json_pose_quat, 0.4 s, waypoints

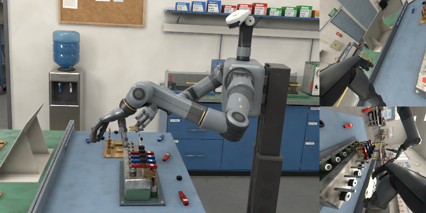R 518 136 211, 69 18 -71, -15 98 10, 38, tips 17 7 124, 27 81 125, 6 44 64, -13 42 57. L 542 540 269, 5 16 -99, -96 26 -1, 96, tips 17 13 122, 29 -106 123, 6 -107 125, -18 -107 121. Base. Camera 222 1826 719, 11 -97 -23, -99 -13 5
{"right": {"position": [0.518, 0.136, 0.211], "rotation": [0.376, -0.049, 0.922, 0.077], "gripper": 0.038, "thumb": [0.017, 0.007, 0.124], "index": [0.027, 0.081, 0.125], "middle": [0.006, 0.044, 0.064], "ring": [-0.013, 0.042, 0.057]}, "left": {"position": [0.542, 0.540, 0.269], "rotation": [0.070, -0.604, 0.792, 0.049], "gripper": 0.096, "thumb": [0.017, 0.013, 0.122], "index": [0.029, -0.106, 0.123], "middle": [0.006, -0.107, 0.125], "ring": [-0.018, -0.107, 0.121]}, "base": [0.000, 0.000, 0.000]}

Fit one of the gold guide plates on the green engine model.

{"right": {"position": [0.464, 0.218, 0.213], "rotation": [0.376, -0.052, 0.921, 0.082], "gripper": 0.024, "thumb": [0.017, 0.015, 0.124], "index": [0.026, 0.074, 0.124], "middle": [0.006, 0.044, 0.065]}}
